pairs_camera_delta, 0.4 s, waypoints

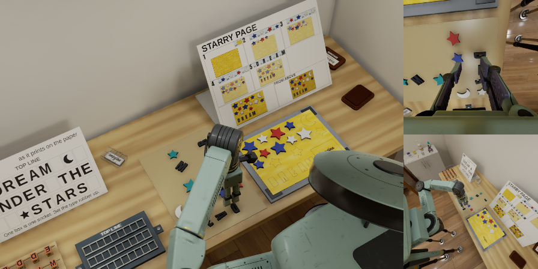R 70 159 1410, 5 59 81, 40 73 -56, 39. Base. Camera 2147, -5 -60 -80

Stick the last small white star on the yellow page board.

position x=-65 y=+54 z=-27 rotation rx=+0.2 ry=+7.9 rz=+10.8 | base forward=+0 left=+0 turn_left=+0.0
